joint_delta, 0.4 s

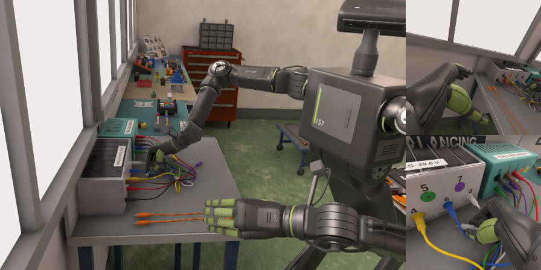R joints 90 56 -126 98 -149 61 -28, 549 -388 15, 43 16 -89, 35 -94 0, 1, tips 17 35 125, 17 58 127, 6 44 73, -10 40 65, -21 39 58. L joints 32 50 -27 99 102 -42 14, 526 161 191, -2 -85 -53, -96 17 -23, 96, tips 15 12 123, 21 -106 124, 4 -106 125, -13 -107 122, -28 -104 102. Torso joints 455. Base. Camera 872 685 602, -42 -83 -36, -90 42 6

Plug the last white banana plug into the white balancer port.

R498497499497504500499499t500522492i503477491m500500495r500500496l501500496 L500500500501499500501500 B500500500
